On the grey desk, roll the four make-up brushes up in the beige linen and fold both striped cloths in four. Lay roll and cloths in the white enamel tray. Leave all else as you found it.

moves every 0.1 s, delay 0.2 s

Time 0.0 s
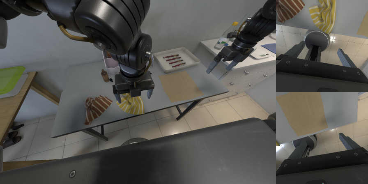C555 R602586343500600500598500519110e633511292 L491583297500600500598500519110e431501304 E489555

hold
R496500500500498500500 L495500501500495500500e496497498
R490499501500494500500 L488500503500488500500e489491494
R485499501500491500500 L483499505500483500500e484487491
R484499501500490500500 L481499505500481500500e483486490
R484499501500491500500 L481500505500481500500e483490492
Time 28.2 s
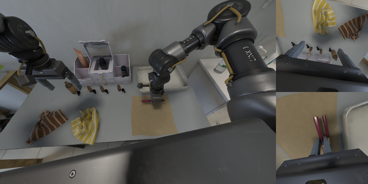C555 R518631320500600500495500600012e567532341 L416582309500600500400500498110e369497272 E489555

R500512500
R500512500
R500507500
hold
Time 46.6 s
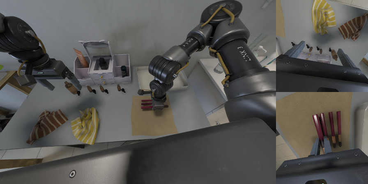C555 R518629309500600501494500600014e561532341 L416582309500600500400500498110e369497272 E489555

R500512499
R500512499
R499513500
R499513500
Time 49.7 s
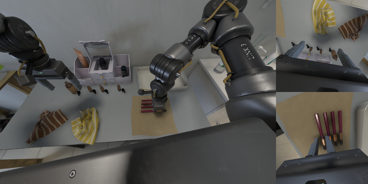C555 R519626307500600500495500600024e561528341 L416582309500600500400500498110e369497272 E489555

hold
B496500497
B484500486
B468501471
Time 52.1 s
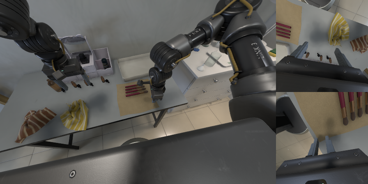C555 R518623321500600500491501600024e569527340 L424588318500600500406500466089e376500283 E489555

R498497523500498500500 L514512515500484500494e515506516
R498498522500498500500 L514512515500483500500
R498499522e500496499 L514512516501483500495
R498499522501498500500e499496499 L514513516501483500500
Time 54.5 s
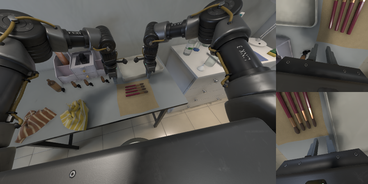C555 R512625371500600500476500597027e560531341 L456624357500600500521500402028e417533315 E489555

L500499499501500500500
hold
L500500500
hold
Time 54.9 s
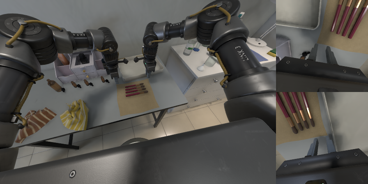C555 R513625372500600500475500597027e560531341 L457625358499600500524500403028e418534316 E489555

R499507499 L502507499
R498519497 L504520497
R497527495e496516503 L506528496499500499500
R497526496e497514502 L505527497
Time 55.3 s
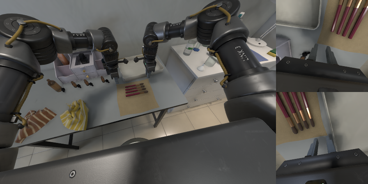C555 R512626372500600500476500597027e560532341 L457626358500600501524501403028e418535316 E489555

R498520498e498510501 L503520498
R500515498 L502515498
R500509500 L501509500
R500506500 L500506500
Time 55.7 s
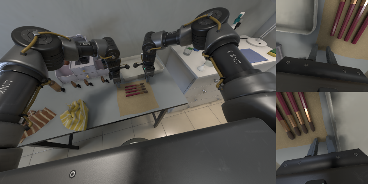C555 R511636370500600500475500597027e558537342 L459636357500600499524499403028e419542317 E489555

R500504500 L500504500
hold
hold
R500501500500500501500
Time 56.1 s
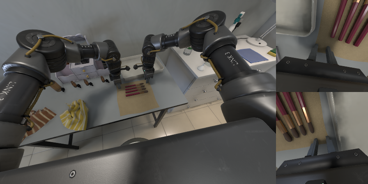C555 R511638371500600500476500597027e557539343 L459638357500600500524500403028e420543317 E489555

R500501500500500501497 L500502500500500500495
R500501499 L500502499
R500501498500500500494 L500502498500500500490
R500501498 L500502497
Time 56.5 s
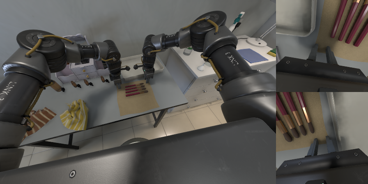C555 R511638371499600500476500597024e558539343 L459638357500600500524500403028e420543317 E489555

R501501498500500500496 L500502497499500500496
R501501498 L500502497
R501501498500500500495 L500502497500500500496
R501501497 L500502497
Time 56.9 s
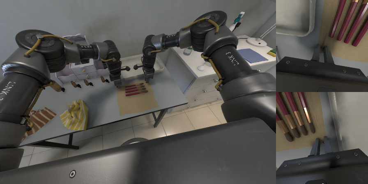C555 R511638370500600500476500597014e559539343 L459638356500600500524500403014e419543317 E489555

R501501497500500500497 L500502497500500500497
R501501498 L501502497
R501501498 L501502497499500500495
R501501498500500500495 L500502497
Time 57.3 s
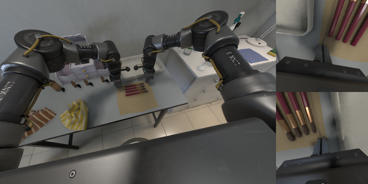C555 R512638369499600500476500597003e559539343 L460638355500600501525500403004e419543317 E489555

R501501498 L500502497
hold
R500501499 L500502498
hold
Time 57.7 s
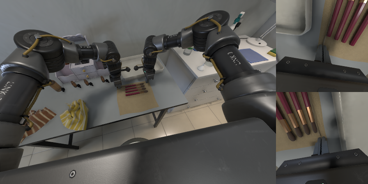C555 R512638368499600501476499597002e560539343 L460638354500600500525500403002e418543317 E489555

hold
hold
R501497499501500500500 L500498499501500500500
R501493498502500500500 L500494498502500501500
R502490497503500501500 L500491497503501501500
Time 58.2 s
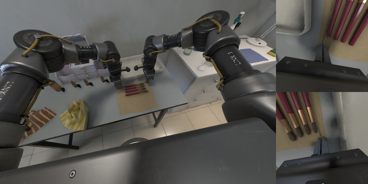C555 R512638368499600501476499597002e560539343 L460638354500600500525500403002e418543317 E489555

R502490496503500501500 L500490496503500501500
R502490495503500501500 L500490496503500501500
R502491495504500500500 L500490495503500501500
R502491494505501501500 L500490494505500501500e495488498
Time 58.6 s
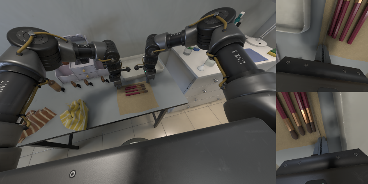C555 R512635366498600504476496597002e563537342 L460635353499600504524504403002e416541316 E489555

R503490493506500501500 L501490493506500501500
R503489491506500501500 L501490491506500502500
R503490490506500501500 L502490490506500502500
R503492490506500501500 L502491490506500502500
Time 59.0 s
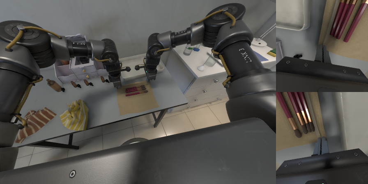C555 R513632364497599511476489596002e567534341 L460632351498599510524510403002e414537315 E489555

R503492490506500502500 L502492490506500502500
R503493491506500502500 L502494490506500502500
R503495491506500501500 L502495490506500501500
R503497491506500501500 L502496490506500501500
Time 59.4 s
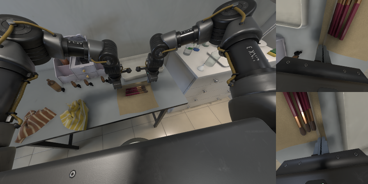C555 R514628360495598519476480595002e571531340 L461628347496598519524519405002e413534315 E489555

R502497491506500501500 L501496491506500502500
R502496491506500501500 L501497491506500502500
R503497491506500501500 L502497491506500502500
R503498491506500501500 L502498491506500502500e510491500
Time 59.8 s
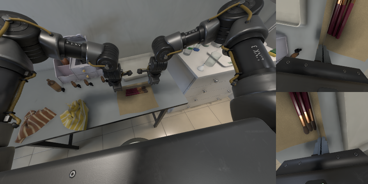C555 R515626356492596527477472593002e574530340 L462626343494596527523528407002e414532315 E489555

R503499492506501501500 L501498492505500502500e512490500
R502499495 L501499494503500501500e509494500
Le503498500
hold
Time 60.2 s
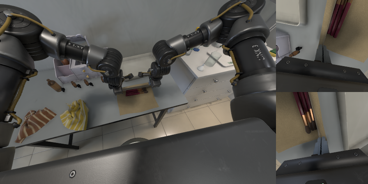C555 R516626353491593535478463590002e573529340 L463626340492593535522536409002e418529315 E489555

hold
hold
R502502496503500500500 L501501496502500501500e508497500
R502503492505500501500 L501503492505500502500e516494500
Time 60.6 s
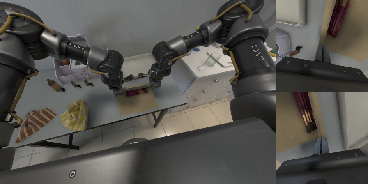C555 R516626352491593536478462590002e573529340 L463626339492593536522537410002e418529315 E489555

R503504490506500501500 L502505490506500502500e521493500
R503504491505500501500 L502504491505499502500e521495500
R503505492505500501500 L501504491505499502500
R502506492505500501500 L501505492505500502500
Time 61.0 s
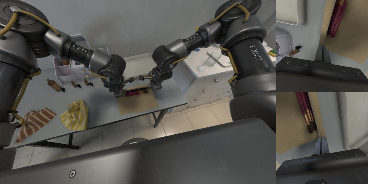C555 R517626350489590541479457588002e572530340 L464626336490591541522542412002e423527315 E489555

R502506492505500501500 L501506492505500501500
R502506493505500501500 L501506493505500501500
R502506494505500501500 L501506493505500501500
R502507494505500500500 L501506494505500502500
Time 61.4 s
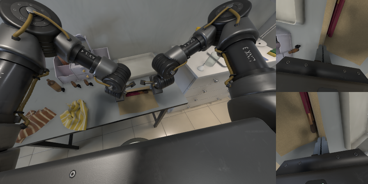C555 R518628346488587548479451585002e568532341 L465628333488587547521549415002e430527315 E489555

R502507495505500501500 L501507495505500502500
R502507496505500501500e476503501 L501507496505500502500
R501507497505501501500 L501507496504500501500
R500507497504501500500 L500507496504500501500
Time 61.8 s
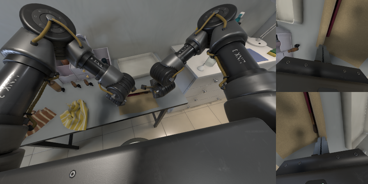C555 R518631344486583553480445581002e562536342 L465631331487584553520555419002e438530316 E489555

R500507498503500500500e476504500 L499507498504500501500
R501507499503500501500e476501499 L500507499503500501500
L500505499502500501500
R501502500501500500500
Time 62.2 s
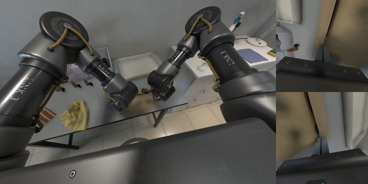C555 R518634343485580558481440578002e552537342 L466634330486580558519560422002e445534316 E489555

hold
hold
hold
R500500500500500500510 L500499500500499500510
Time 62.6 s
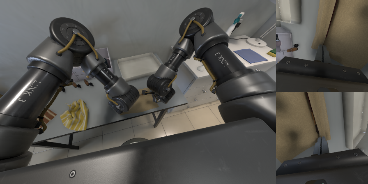C555 R518636343484579560481438576002e548537342 L466636329486579560519561423002e447536315 E489555

R501499500500500500508 L500499500500499500508
hold
R500499500
R499500499500500500511 L500499500500500500510
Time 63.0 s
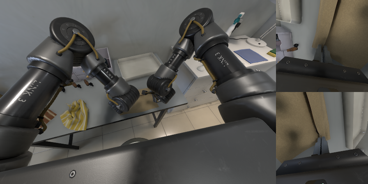C555 R519636343484579560481438576007e549538342 L466636329485579560519561423012e447536315 E489555

L500499499
R501497497499500499514 L501497497499500500510
R502493493497500499500 L501494493497500499500e502487497
R503489491496500499503 L501489490496500499503e498480497
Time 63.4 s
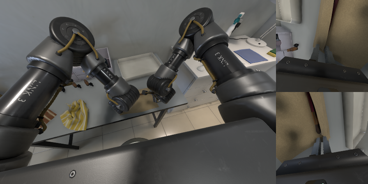C555 R519635343484579560481438576014e548537342 L466635329485579560519561423020e447536315 E489555

R504486490495500499500 L500486489495500499500e496479496
R507485492493501498500 L498485490492500498500e480480498
R509485496488501496500 L495485493488500497500e460480500
R512486500484500495500 L490486494484500496503
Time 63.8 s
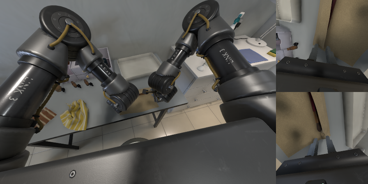C555 R520631340486582556480442579026e550532341 L466631326486582556520557420026e446529314 E489555

R516485503482499496500 L484486496482500496500
R520484506482500496504 L479485496482500495500
R523484509482500496500 L475484497482500495500
R519486508486500497500 L478486498485500496500
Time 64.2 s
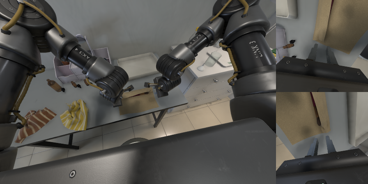C555 R525625339491592539478460589026e571524338 L462625323490592538522540411029e427522314 E489555

R511493504492500499500 L488493499
hold
hold
L500500500500500500500
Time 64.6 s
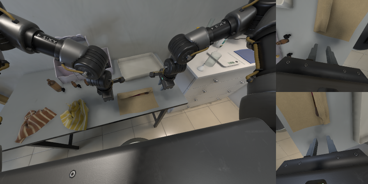C555 R532620342494598521477479595030e587520334 L454620323495598520524521405029e407518310 E489555

R499500500
hold
hold
hold
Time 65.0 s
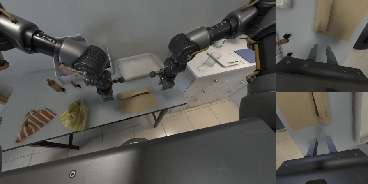C555 R532620342494598520477479595030e587520334 L454620322495598520524520405029e407519310 E489555

R483503502498500499493
R466506504495500498486
R457507505493500498500
R460507504493500498494e459504509
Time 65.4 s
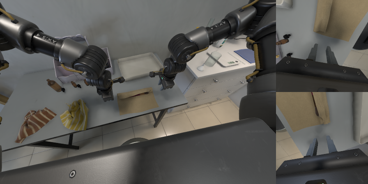C555 R530621342495598520477480595026e584520335 L454620322495598520524520405029e407519310 E489555

R466508503494500499500e464505507
R470509502494500499500e467507506
R474509502495500499500
R477510502496500499496
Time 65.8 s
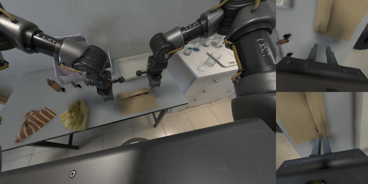C555 R514624344498599510476490597010e568522338 L454620322495598520524520405029e407519309 E489555

R479510501497500500500
R482510501497500500495
R485511500497500500500
R488511500498500499500
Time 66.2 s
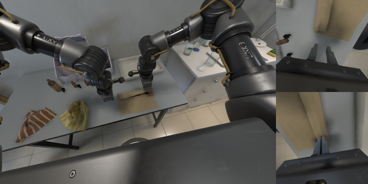C555 R504628344499600504476496597003e557527340 L454621322495598520524520405029e407519310 E489555

R493507500
R498503500499500500500
hold
hold
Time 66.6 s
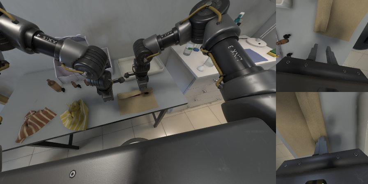C555 R499632344500600501476499597000e551530341 L454621322495598520524520405029e407519310 E489555

hold
R500501500
R500504500
R500505500
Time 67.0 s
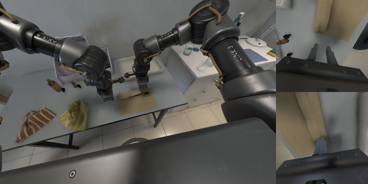C555 R499632345500600500476500597000e552531341 L454620322495598520524520405029e407519310 E489555

R500505500
R500505500
R500505499
hold
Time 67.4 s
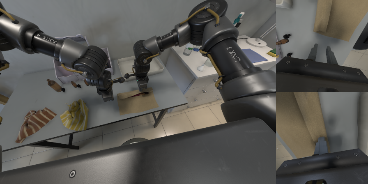C555 R499634345500600500476500597000e551532341 L454620322495598520524520405029e407519310 E489555

R500502500
hold
R500500500
hold
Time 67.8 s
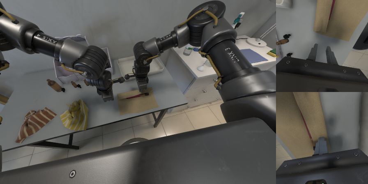C555 R499635345500600500476500597000e551533341 L454620322495598520524520405029e407519310 E489555

R500500500
R500501499
R500502499
R500501498
R501501497
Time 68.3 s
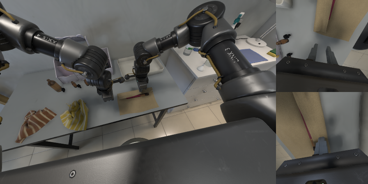C555 R499636345500600500476500597000e551533341 L454620322495598520524520405029e407519310 E489555

R501501496
R501501496
R501501495
R502501494
